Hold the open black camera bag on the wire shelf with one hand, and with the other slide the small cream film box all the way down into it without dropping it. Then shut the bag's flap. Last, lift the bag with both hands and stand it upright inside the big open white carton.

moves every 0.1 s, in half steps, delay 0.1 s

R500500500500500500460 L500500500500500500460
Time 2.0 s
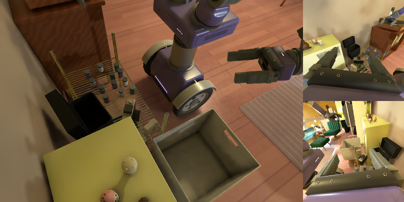C558 R450602430557525422419501442094e469544508 L560590337404526508514522597094e603528389

R499504498503502501460 L498504501501500497460
R497510495506504503460 L499512503503500494460
R495518487513508507500 L498526505504498487500
R493528481520514508460 L497538508508496480464
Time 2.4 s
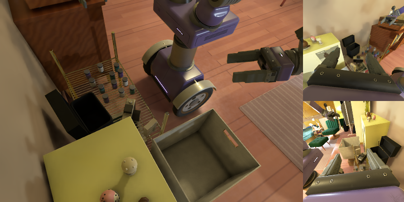C558 R450603430555528421418502443071e469544508 L560592337405529508514520597073e603528389

R490534476523520510470 L497546511509496475500
R488538472524522512500 L497552513510494472500
R487540471524524512500 L497554513510494472500
R487540471524526512500 L497554513512494471500
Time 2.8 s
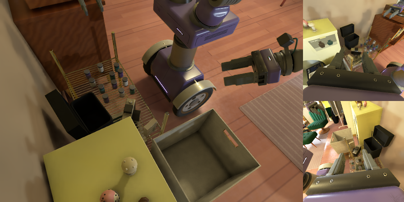C558 R447611424540546421410503457049e473540505 L559602339412546507513510599052e601526391

R487540471523526510500 L499556512511492469500
R486538469522528511500 L499556512509490470500
R486538469519530510500 L499554512509490470500
R485538467517530511500 L501554511509490470500
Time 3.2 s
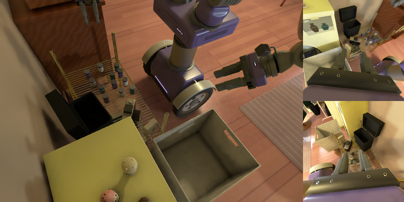C558 R444620417519561424403501476034e477536500 L559615342423564507508499600044e598525391

R486540464515532512500 L502556512508488471500
R485538463514532511500 L502558512506488472500
R485538463512534510500 L503556514506488472500
R484538461509534509500 L505558513508486471500
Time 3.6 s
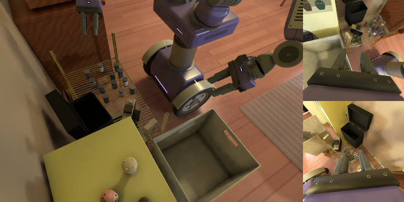C558 R441628409497570429400495500034e479535493 L559627345438578505498493600044e596524391

R488534464506530508500 L505552513505486475500
R492530468505524506500 L505542509503488480500
R492524475505522504500 L505534509503490485500
R488520472502522504500 L505536509503490485500
